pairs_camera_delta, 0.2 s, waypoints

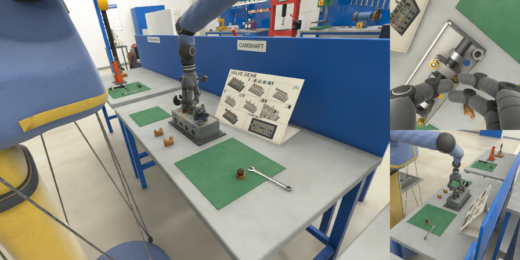R -9 -114 1033, 10 88 47, -41 47 -78, 0, tips 0 -13 160, 15 14 162, -15 -1 155. Camera 539, -10 -88 -47

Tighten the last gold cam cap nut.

position x=+2 y=-1 z=+2 rotation rx=+3.0 ry=+22.7 rz=+12.4 thumb thumb_x=+0 thumb_y=+21 thumb_z=-16 index index_x=+0 index_y=-22 index_z=-13 middle middle_x=+0 middle_y=-6 middle_z=-4
